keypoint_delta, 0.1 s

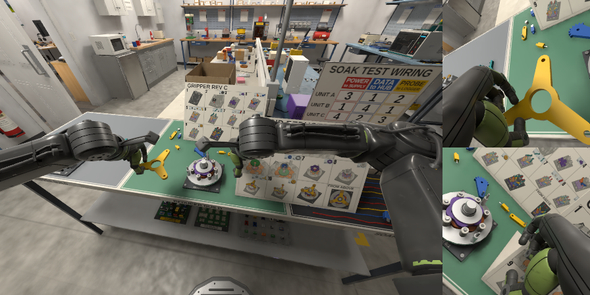R 43 360 318, -1 100 1, -6 -1 100, 26, tips 17 19 106, 16 75 108, 6 44 74, -10 40 65, -22 40 59. L -261 378 335, 1 100 2, 24 1 -97, 12, tips 16 -26 109, 19 -61 110, 6 -45 63, -10 -43 56, -22 -42 51. Base. Head 0 41. Camera 1396, 0 66 75, 100 0 0

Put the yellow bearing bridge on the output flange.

R543492485500499502501500493t500500500i500500500m500500500r500501501l501500501 L536500511497500512503500489t501484489i503521487m500500500r500500500l500500500 B500500500 E501500
